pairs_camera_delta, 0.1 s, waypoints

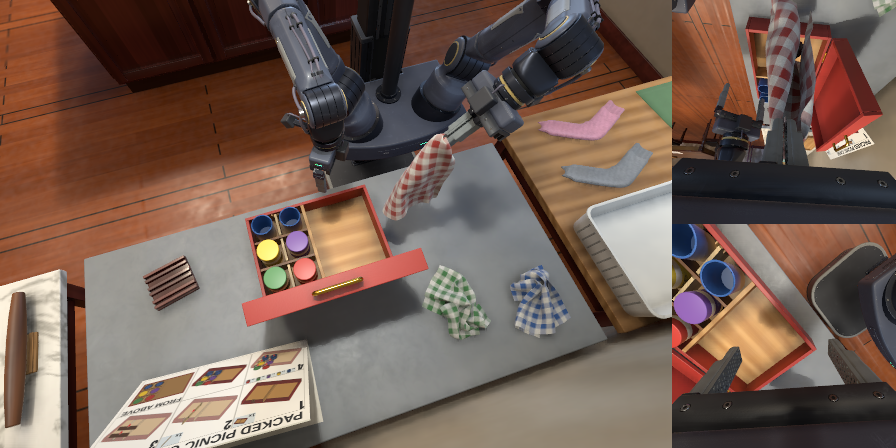R -16 -134 832, 2 37 93, 31 -89 35, 100. L 214 -161 652, -61 47 64, 30 88 -36, 2. Base. Camera 1730, -2 -38 -93

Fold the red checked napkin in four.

R: position x=+0 y=+0 z=+0 | L: position x=-10 y=-5 z=-21 rotation rx=-1.3 ry=-3.1 rz=+1.3 grip=-2 | base forward=+0 left=+0 turn_left=+0.1
